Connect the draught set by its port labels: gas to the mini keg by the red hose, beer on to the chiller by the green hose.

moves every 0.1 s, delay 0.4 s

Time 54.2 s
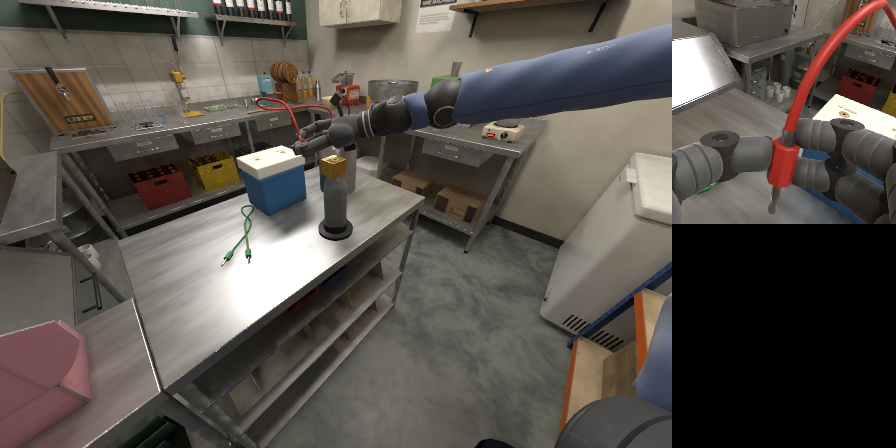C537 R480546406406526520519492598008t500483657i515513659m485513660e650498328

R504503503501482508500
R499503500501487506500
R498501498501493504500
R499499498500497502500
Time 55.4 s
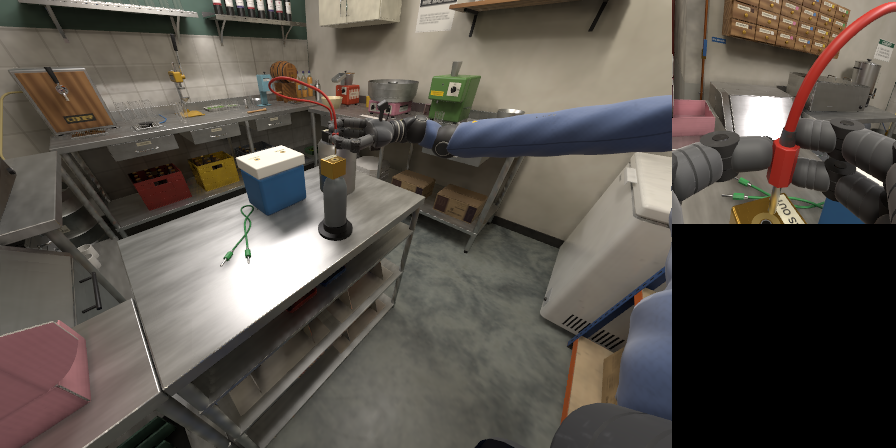C537 R496545410403500477477488597007t500483657i515513659m485513660e650518339

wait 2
R498499498
R498501497
R498502497501500499500
R498503497
R498503497501500499500
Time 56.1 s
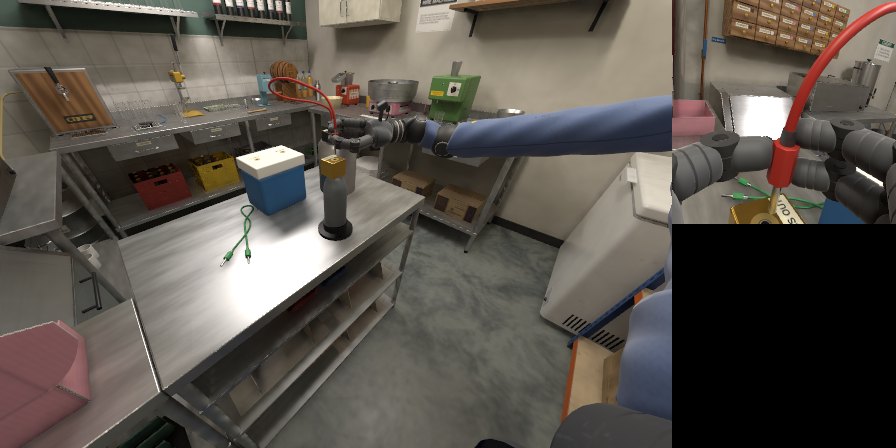C537 R495545410403500477477488597007t500483657i515513659m485513660e649518339

R498503497
R498502498
R498503498
R499504498
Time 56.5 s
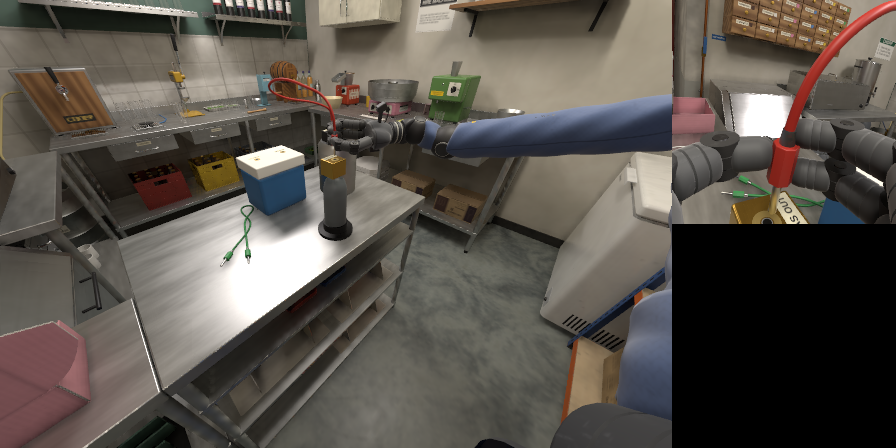C537 R495547410403501477477487597007t500483657i515513659m485513660e649518339

R499504498
R499504499
R499504499
R499504498
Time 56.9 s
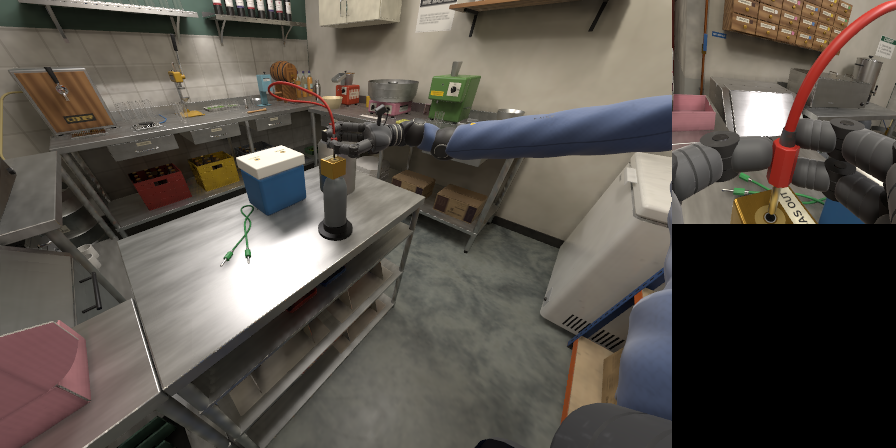C537 R495549409403502477477487597007t500483657i515513659m485513660e649518339

R498504498
R498504498
R499503498
R499503498
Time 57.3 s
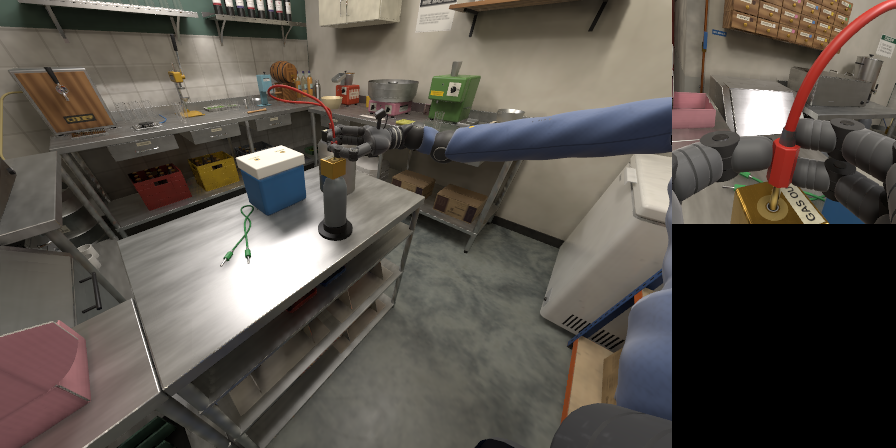C537 R495551410403502477477487597007t500483657i515513660m485513659e649519340

R498504499
R498503499e498501502
hold
R498499498
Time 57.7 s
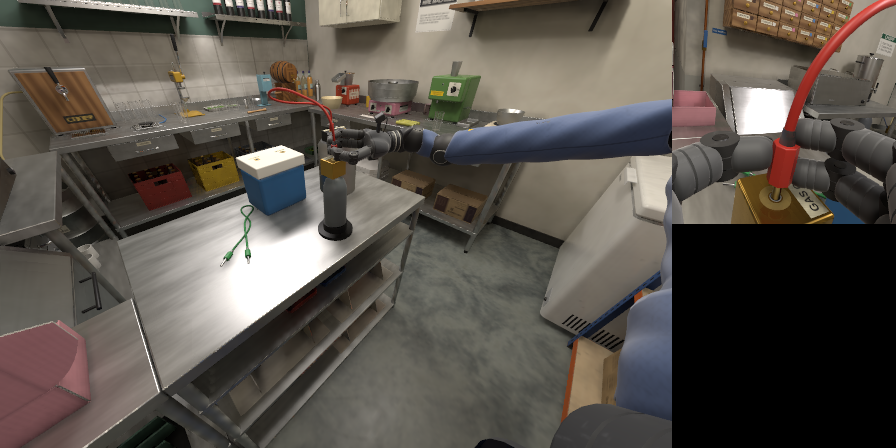C537 R495553409403502477477487597007t500483657i515513660m485513659e649520340

hold
hold
Rt500515492i500487493m500486493
R498498498t500507497i500495497m500495497
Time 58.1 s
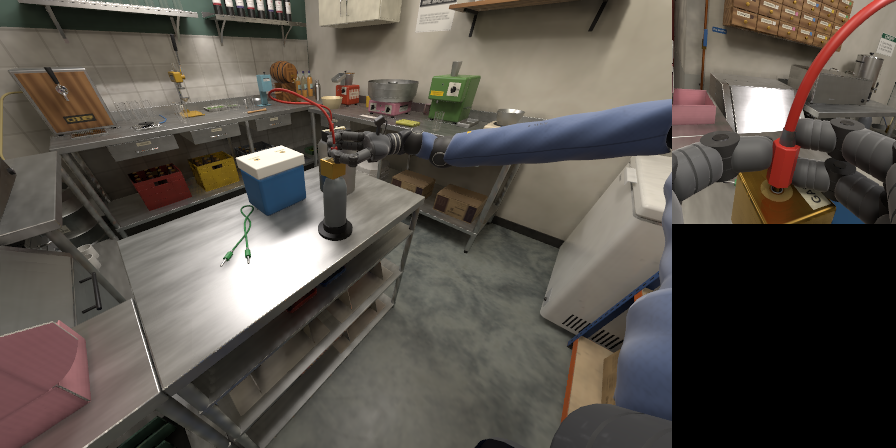C537 R495555410403502477477487597007t500483657i515513660m485513659e648519340

Rt500498501i500505500m500505500
R498497499500501499500t500494502i500508501m500508501
R499495499497501497500t500493502i500509500m500509500
R500493500494500496500
R501492500493500495500t500498500i500502500m500502500
R500492501493500495500
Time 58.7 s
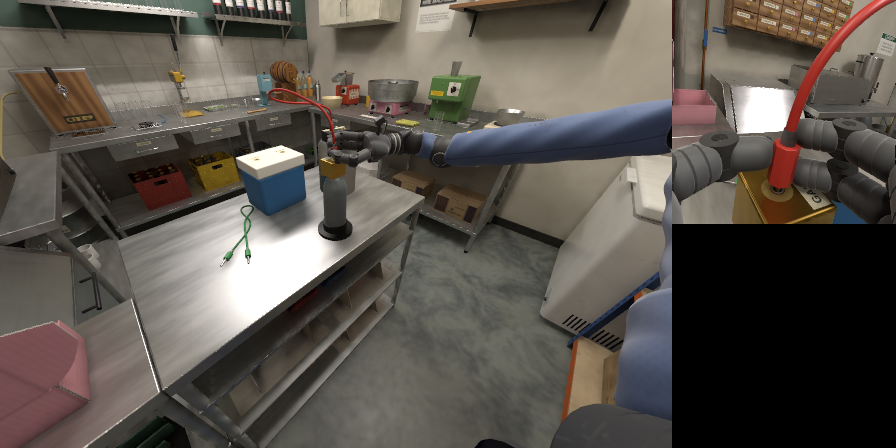C537 R495555409403502477477487597011t500482657i515515660m485516660e648519340

R500493499495500496500t500501500
hold
hold
R499499499
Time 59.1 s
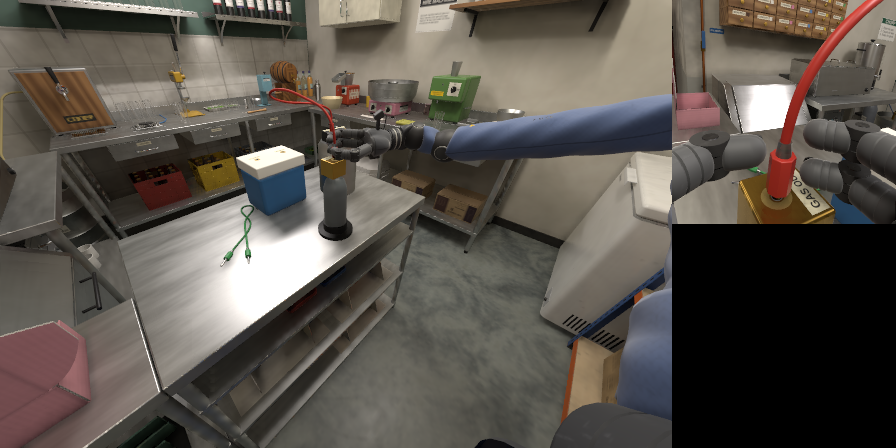C537 R495552410403506478477498597023t500476658i515522660m485522660e649517339

Rt500504500i500496500m500496500
R499498499t500505500i500495500m500495500
R499497499i500495500m500495500
Rt500504500i500495500m500495500
Rt500498500i500495500m500495500
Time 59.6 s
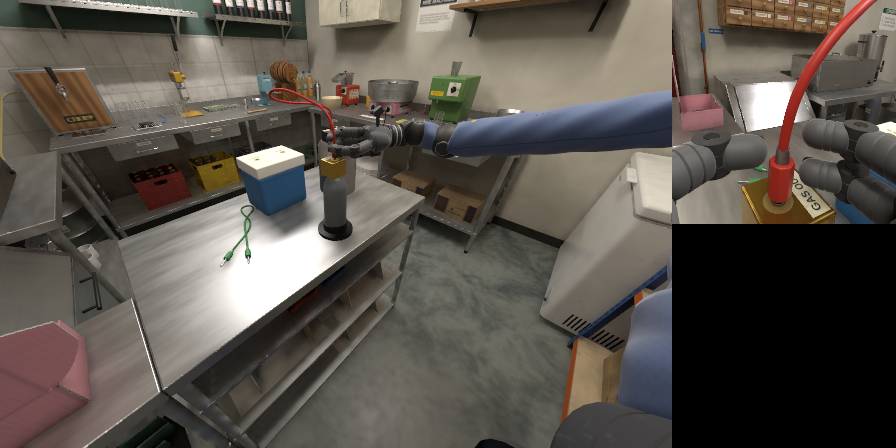C537 R495552410403507477477500597022t500477659i515522660m485522660e649516339

R499498498i500495500m500495500
Ri500495500m500501500
Ri500495500
Ri500495500
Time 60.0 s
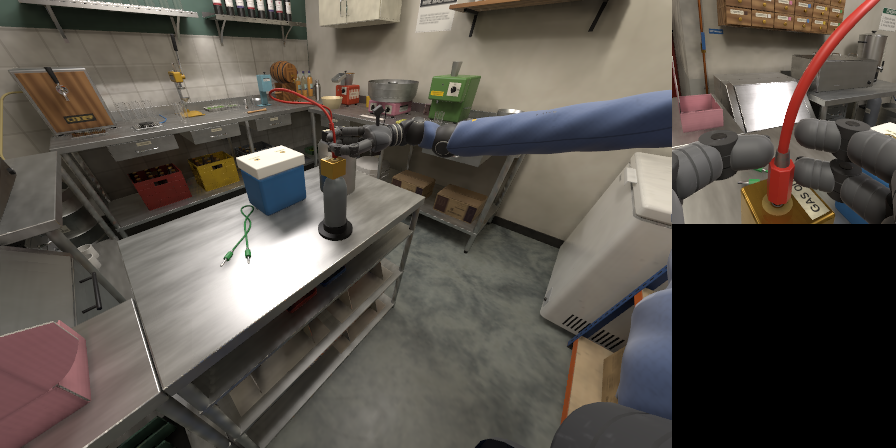C537 R495551410403507477477500597012t500482659i515516660m485516660e649516339

Rt500505498i500498498m500496498
R499499499t500512494i500493495m500489495
Rt500505500i500496500m500497500
Rt500499501m500501501
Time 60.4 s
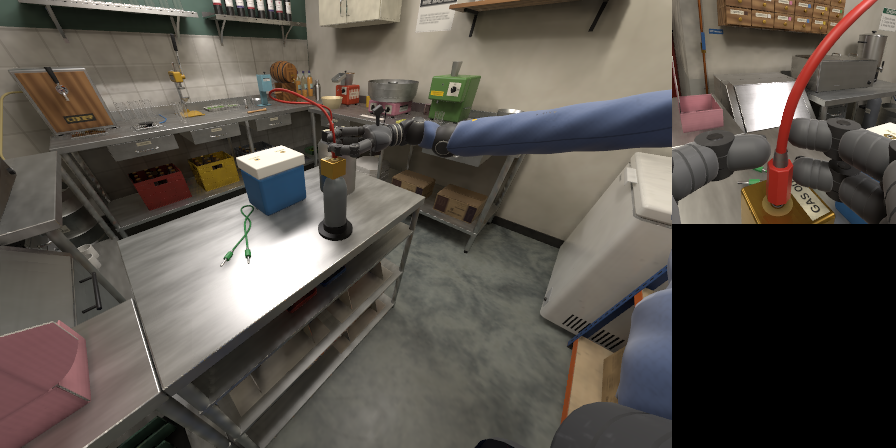C537 R495551410403507477477500597012t500479659i515510660m485516660e649516339

R500502499t500504499i500498500m500496499
R500505498t500513493i500491494m500489495
R499508498t500521488i500486490m500483491
R499508499t500520488
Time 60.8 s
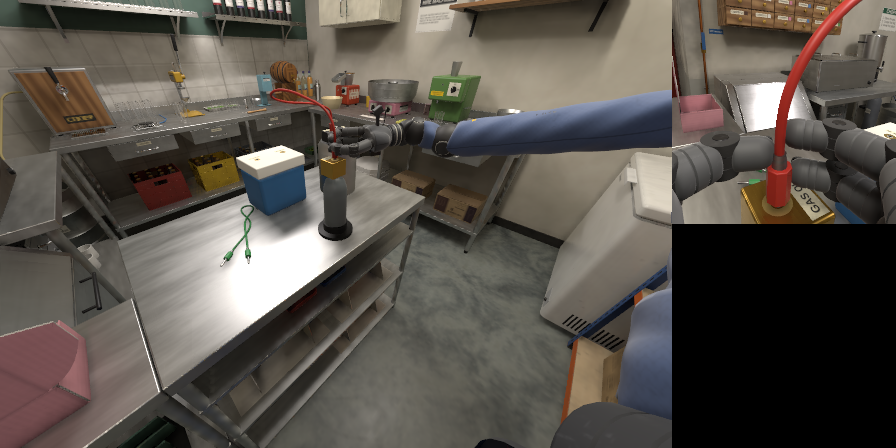C537 R495551410403507477477500597006t500482659i515508660m485514660e649516339

R499512499
R500515500
R500515500
Rm500483491
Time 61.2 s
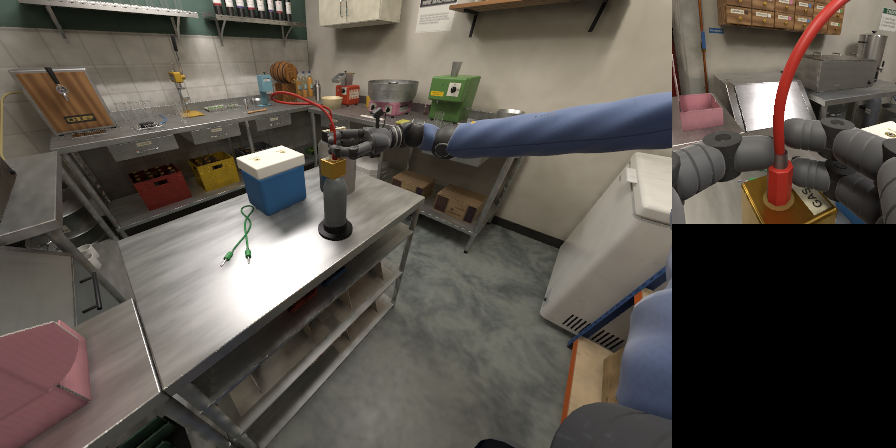C537 R495553410403507477477500597002t500485657i515506658m485514660e649517340

R500511500
R500508500
R500505500
R500503500
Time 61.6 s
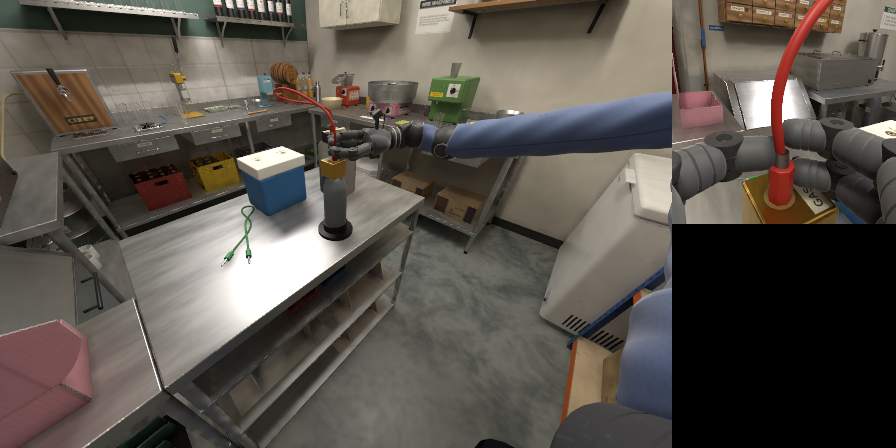C536 R495553411403508477477499597002t500485657i515506658m485514660e648517341

hold
hold
hold
R500502499i500487493
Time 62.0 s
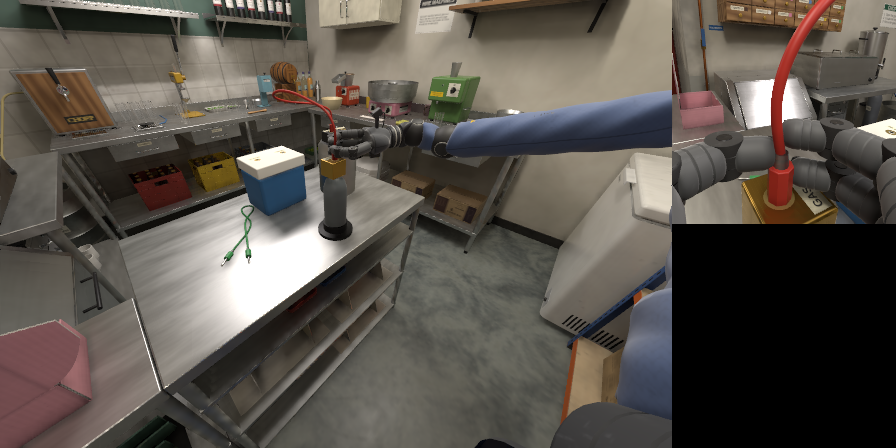C537 R495553411403508477477500597002t500485657i515506658m485514660e648516340

R500501499t500512496i500494499m500490497
Rt500493511i500515512m500508509
R500500499t500475516i500533517m500528516
R500500499t500468515i500535513m500529513
R502497499501501500500t500472508i500529508m500525508
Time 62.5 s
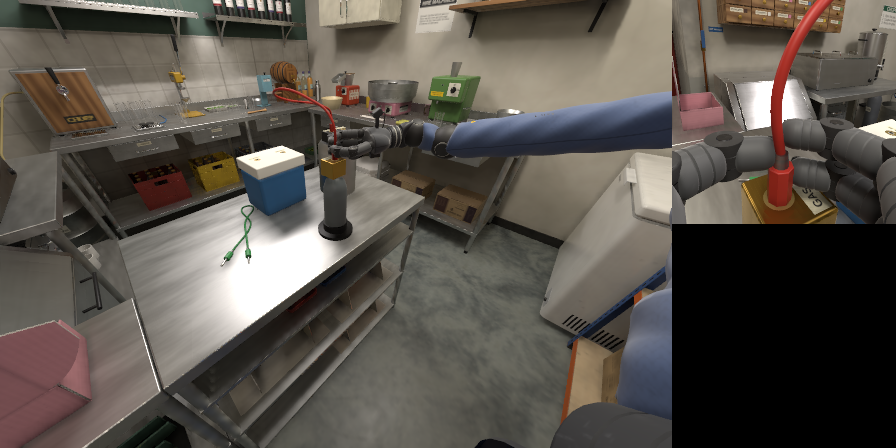C537 R495553410403508477477501597002t500485658i515506659m485514660e649517339

R512495499502505496500t500487503i500514503m500512503
R520494498502509491500t500497501e523490471
R521492493502511488500e527490465
R516492488502511486500e522486466
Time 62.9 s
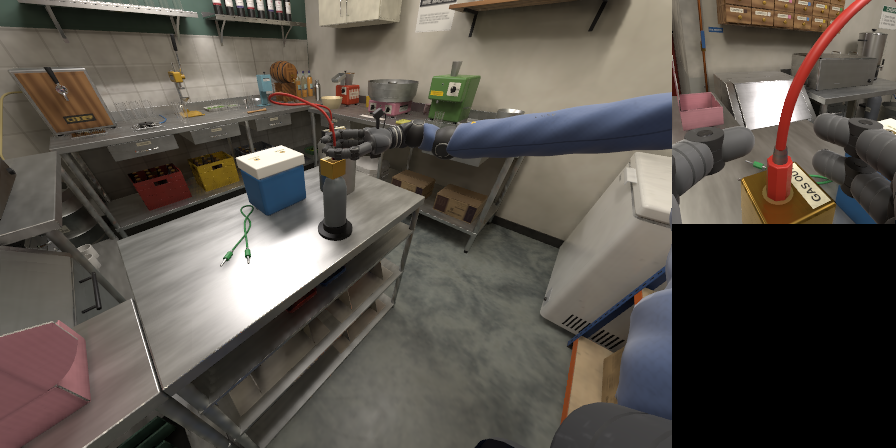C537 R496553410403508478478500598061t500457674i515540675m485541675e650517338

R512492486502511486500e517481467
R511492486501511486500
R507490476500513483500t500499500e514482467
R501489462499516479500e514485468
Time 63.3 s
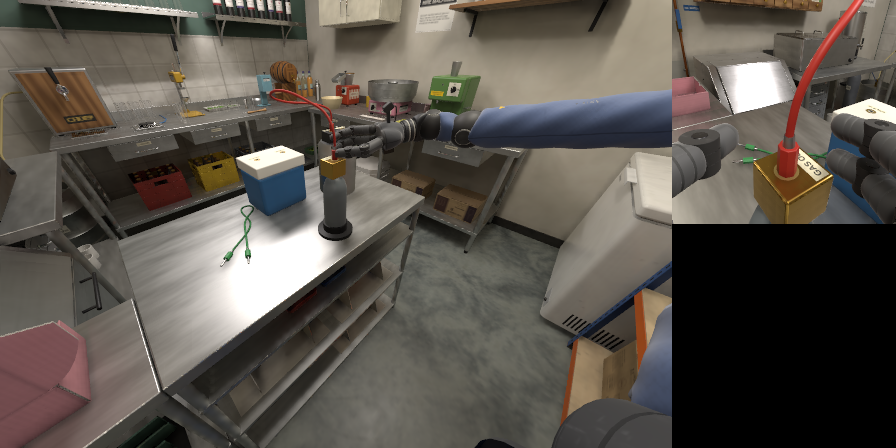C537 R503552409402520490490500600070t500453675i515546677m485546677e657514329

R492491451498519476500e505483479
R480496447496521474500e487472498
R471502451494520474500e468462518
R467507466494517479500e457461530
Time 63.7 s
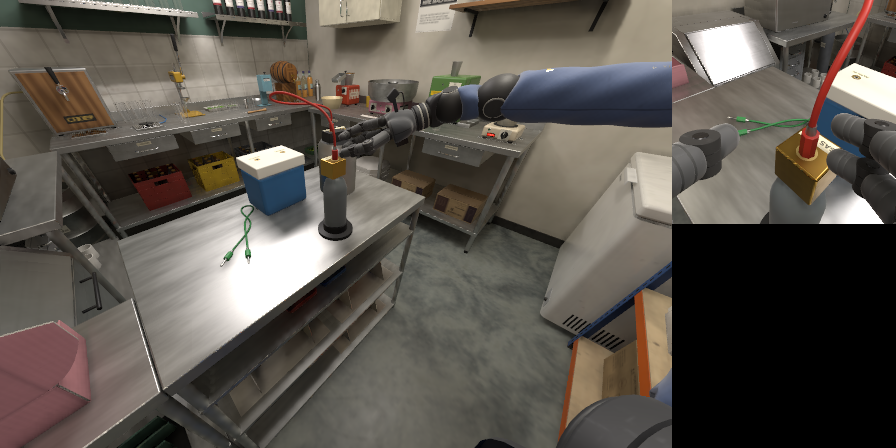C537 R507549402409540507508501600070t500453675i515546677m485546677e664506314

R466512480495514483500e452465536
R467514485495512486500e447466535
R466515488494511487500
R463517492494511489500
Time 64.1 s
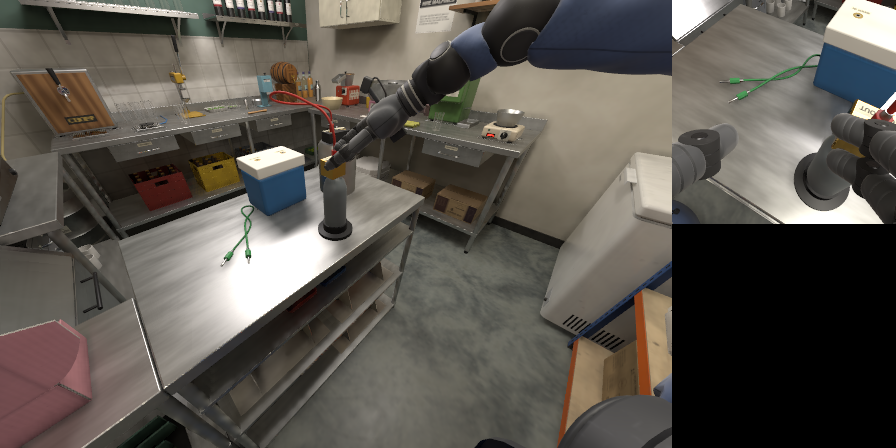C536 R498549382435571528539500592071t500453675i515546677m485546677e655491316

R461520495494511489500
R460522498494510490500e428470525
R459523501494510490500e427476524
R459525503494510491500e425483524
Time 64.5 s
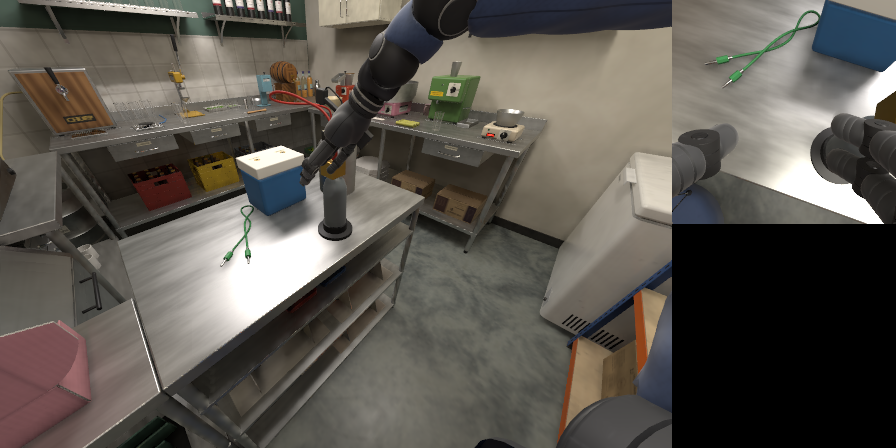C537 R484557378454583530554499584071t500453675i515546677m485546677e630475330

R457527505493511491500e424491524
R456529506493511491500e422497524
R455531507492511491500e421504524
R454534507491512491500e420511523
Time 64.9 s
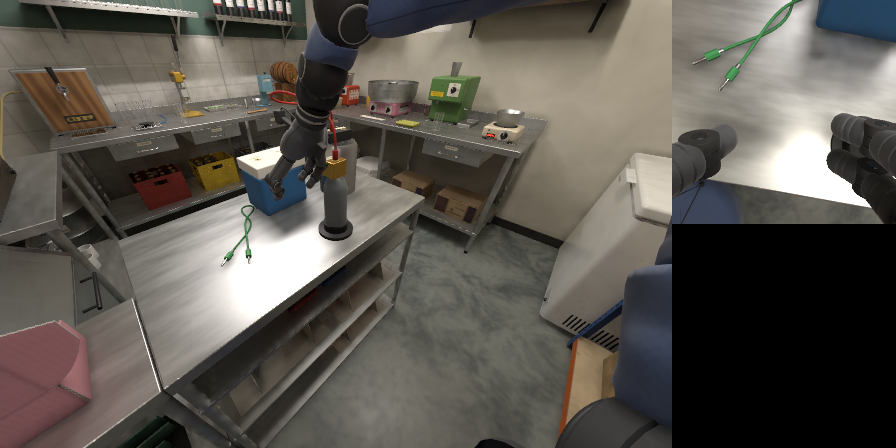C537 R468567378471592527566499576070t500453675i515546677m485546677e598464340

R454538506490514491500
R455543506488516490500
R460546505486516490500
R470544503486515491500
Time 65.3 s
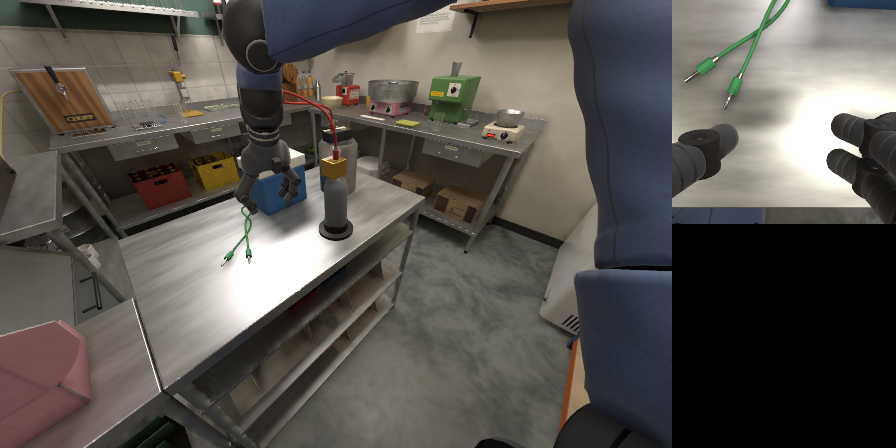C537 R452579381485597520576498565071t500453675i515546677m485546677e573463348

R482537501488513493500
R492528499491510495500
R496519498494507497500
R498509498
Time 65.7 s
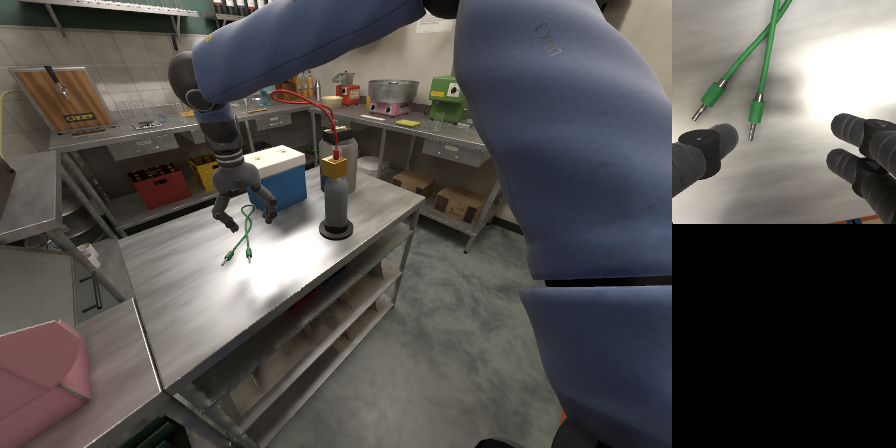C537 R435601383504600498589497545070t500453675i515546677m485546677e534478359

R499502498499501500500
hold
hold
hold
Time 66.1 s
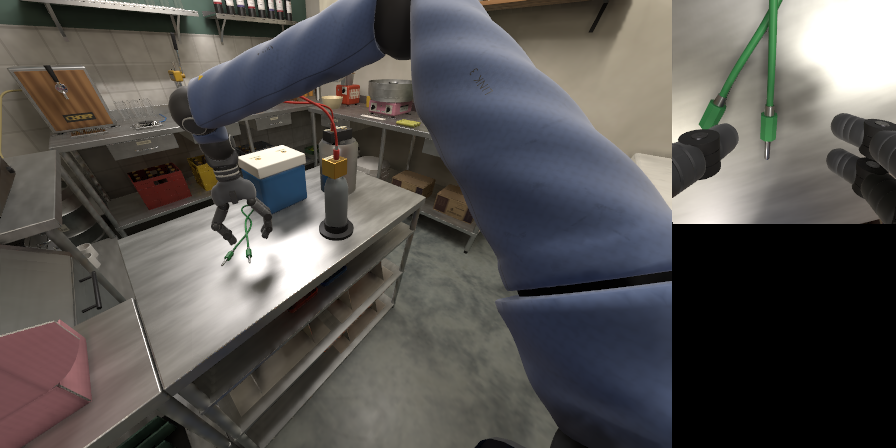C537 R433610383508599488594496535070t500453675i515546677m485546677e526487363

hold
R500499499
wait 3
R503505497502500500500
R507510494503500501500
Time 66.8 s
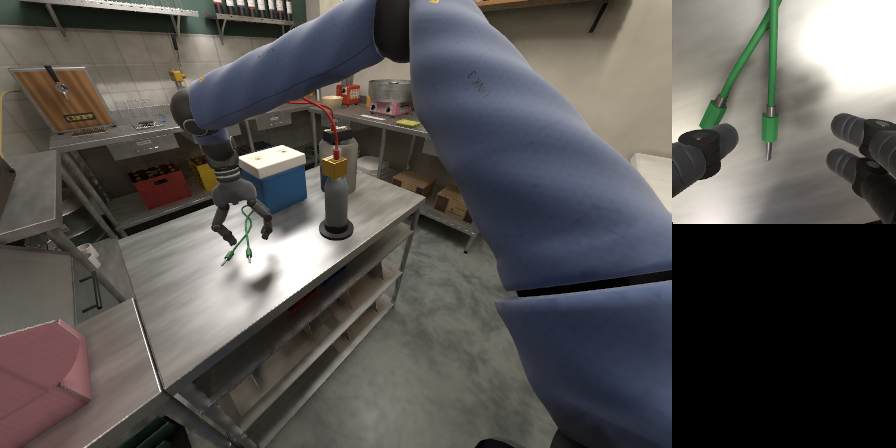C537 R433610383508599487594497535070t500453675i515546677m485546677e527487363

R507514494
R504514496
R501516497501500500500
R500515497e497508504
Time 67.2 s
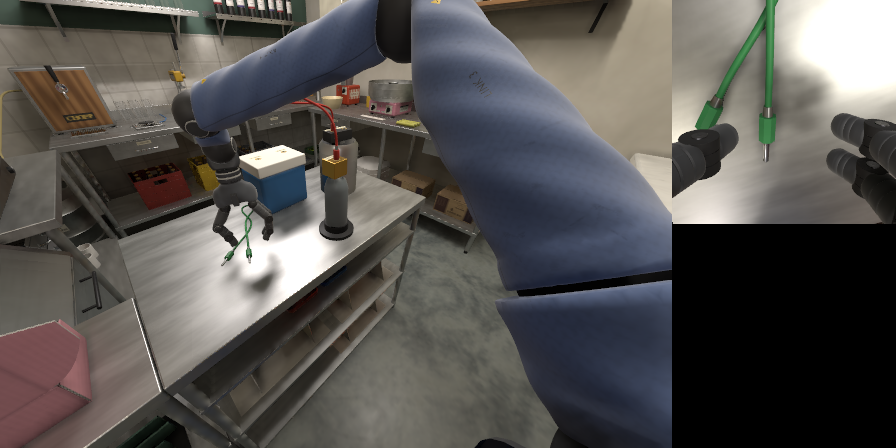C537 R434612382508599489594497535070t500453675i515546677m485546677e527487363

R500512497
R500508498
R501505500
R503503501
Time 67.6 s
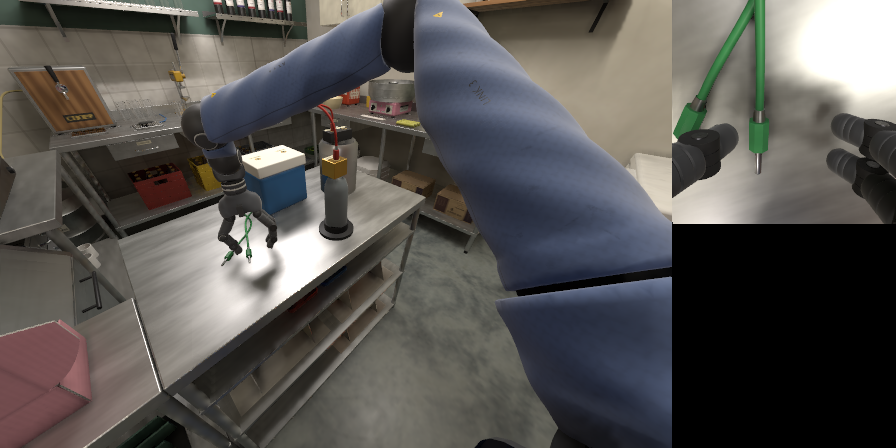C537 R435619381507599490594497535070t500453675i515546677m485546677e529491366

R505503503
R506503504t500502500
R505503503
Rt500504500
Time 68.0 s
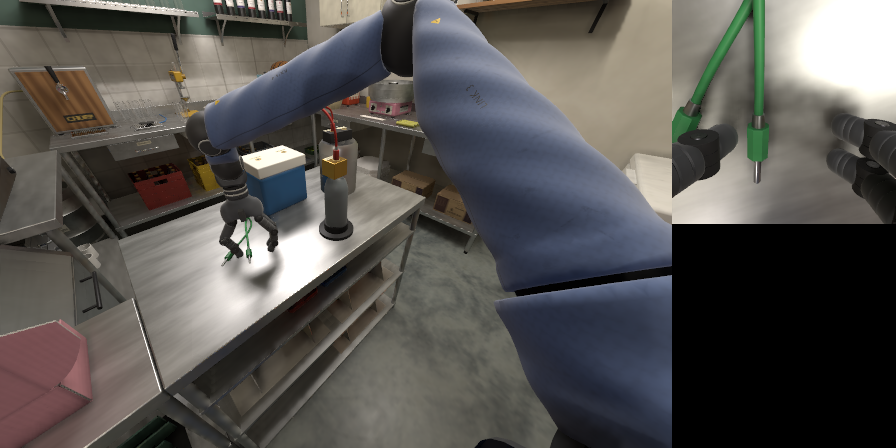C537 R435621381506599490594498535071t500452675i515546677m485546677e530492367

hold
Rt500505500
Rt500508495i500497494m500496494
R499504498500501498500t500508492i500496492m500495492
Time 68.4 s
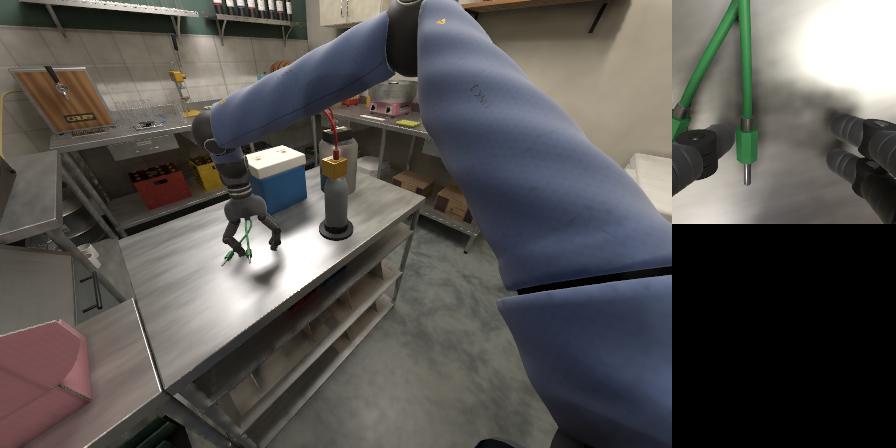C537 R437621383506599490594498535072t500450675i515544677m485546677e532492367

R497505496m500495493
R496504495t500504493i500496493m500496493
R496504496500500498500t500503495i500496493m500496493
R497504496i500495492m500496492
R497504496t500502497i500496494m500496494
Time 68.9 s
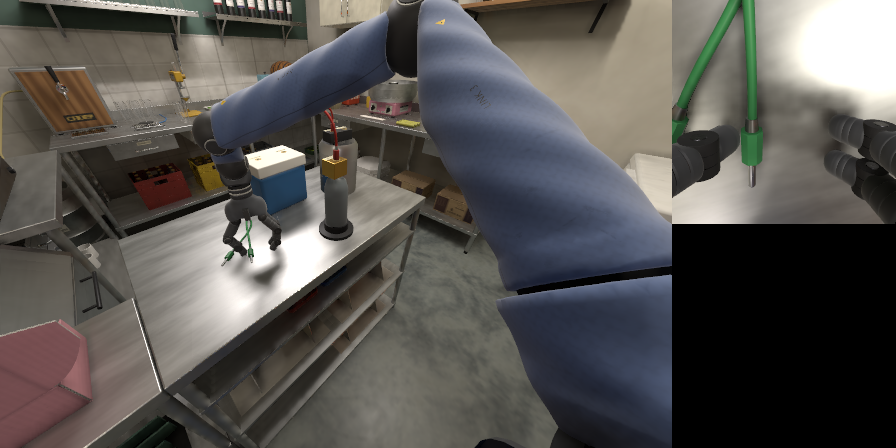C537 R437622382506599490594498534061t500457670i515541671m485541671e531493367

R497505496500501499500t500502497i500496497m500496497
R497505496t500502497i500496499m500495499
R498505497t500503498i500495500
R498504498t500503499i500495500m500494499
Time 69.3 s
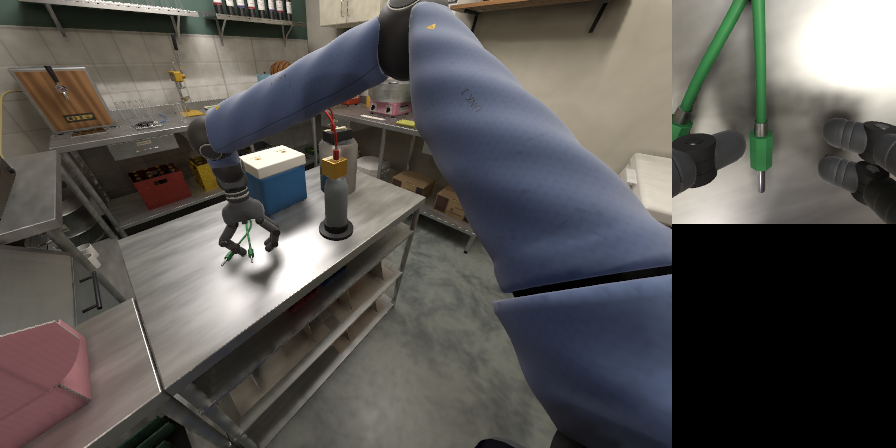C537 R436624381508599490594496534051t500462663i515535662m485536662e529494367

R497503498t500504500i500495500m500495500
R496503497i500495501m500495500
R496502497t500506501i500496501m500495500
R496502497i500496501m500495500
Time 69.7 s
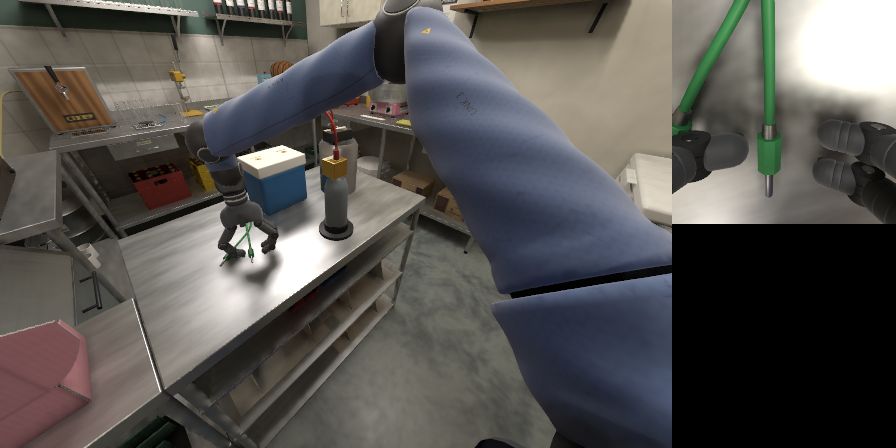C537 R435625380508599490594496534043t500465658i515531660m485531660e527495368

Rt500504501i500496501m500495500
R497502498t500503501i500496501m500495500
R497502497t500503501i500496501m500495500
R496502497t500503501i500496501m500495500
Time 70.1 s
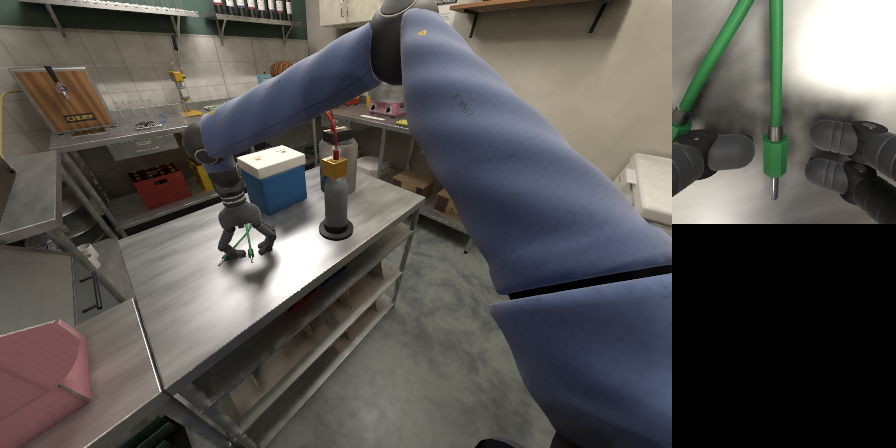C537 R433626380508599490594496533033t500470658i515526659m485525660e526495367

Rt500503501i500496501m500495500
Rt500503501i500496501m500495500
Rt500503501i500496501m500495500
Rt500504501i500496501m500498500
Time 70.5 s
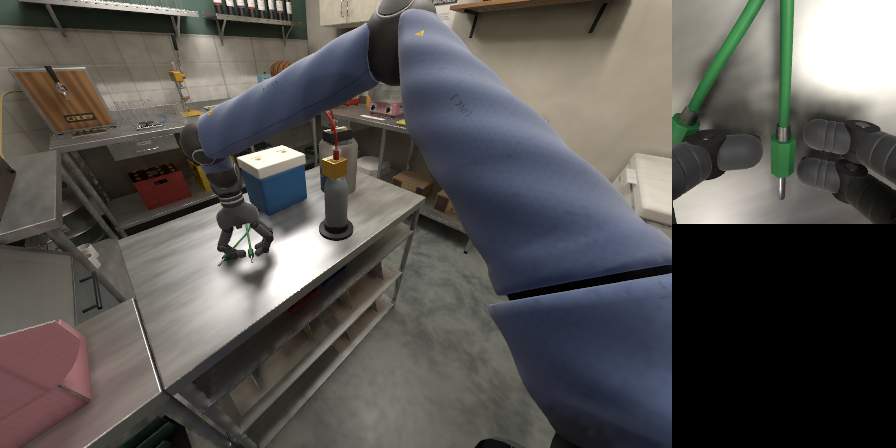C537 R432626379508599490594496533022t500475658i515521659m485519660e525495367

Rt500498500i500496501m500500499
Rt500498500i500496501
Rt500506497i500496498m500493496
Rt500515493i500492496m500487494
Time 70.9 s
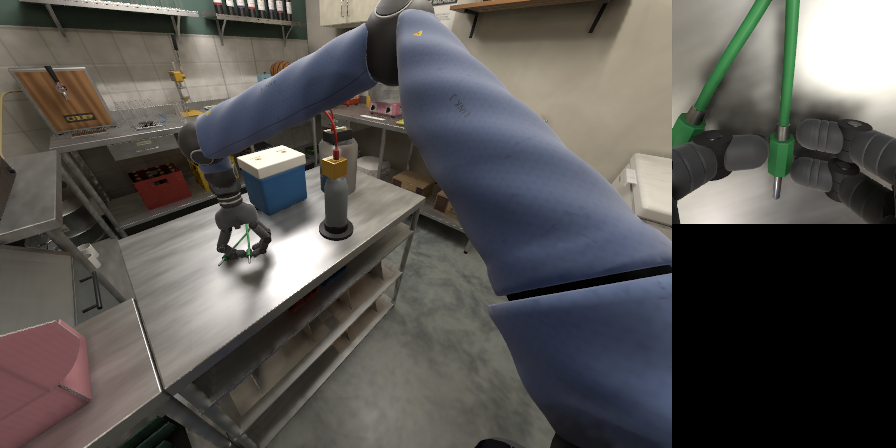C537 R432626379508599490594496534014t500479658i515516659m485515661e524495367

Rt500520489i500488493m500484491
Rt500518490m500485492
Rt500518490i500487493m500484492
R500500499i500487494
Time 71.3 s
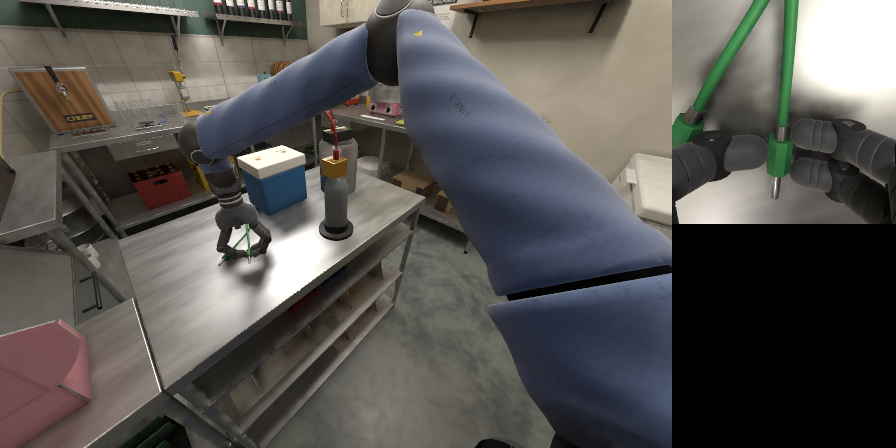C537 R432626379508599490594496533012t500479658i515513659m485514659e524495367

R500497499
R500493499
R500483499t500517491m500484492
R499476499t500514493i500489495m500486494
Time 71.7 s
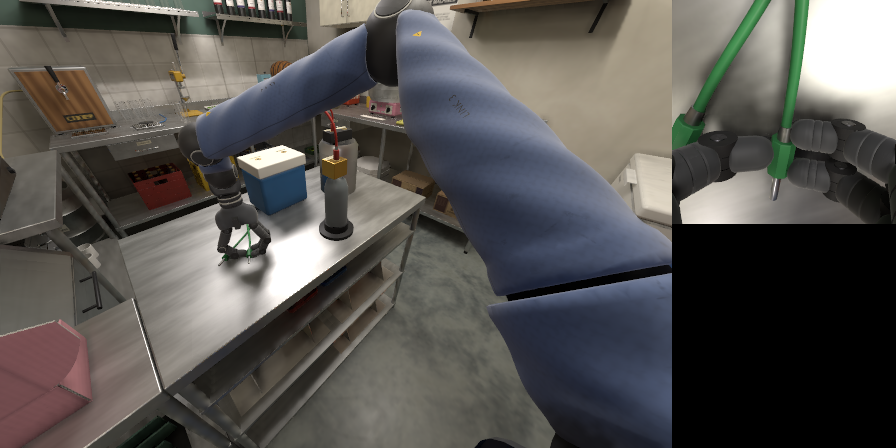C537 R432626379508599490594496534009t500482657i515513658m485513659e524495367

R499481499t500513493i500490495m500487494
Rt500513493
Ri500489495
hold
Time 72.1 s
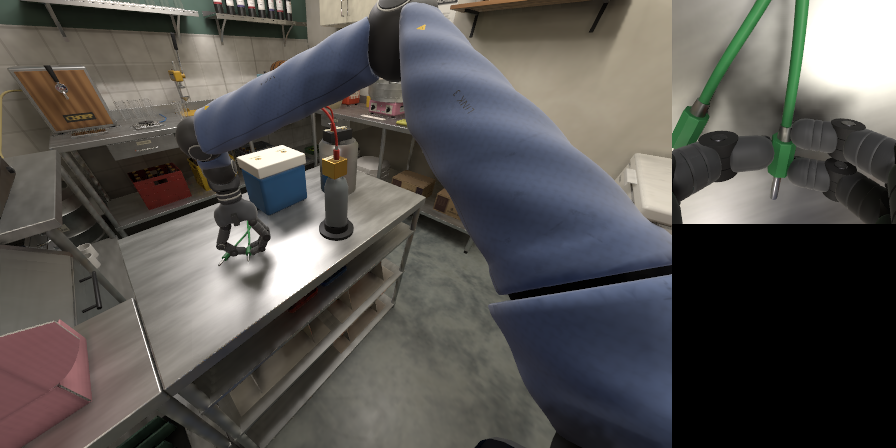C537 R432620379508599490594496534009t500482658i515513659m485513660e525492366

hold
hold
hold
hold
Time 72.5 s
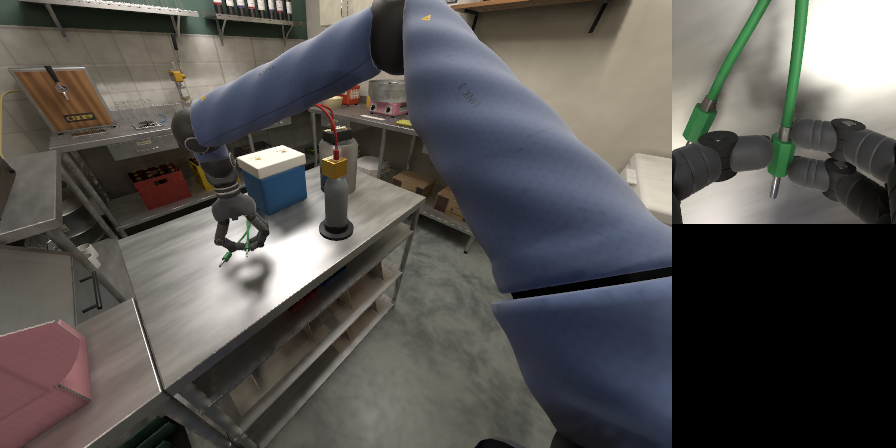C537 R432619379508599490594496534009t500482658i515513659m485513660e526491365

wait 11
R505487496502498500500
R512474493504496501500
R524462486507493503500t500515492m500486493e535467488
R534456482511491505500t500514493e550461484
R539451483514493507500t500515492i500488494e560460480
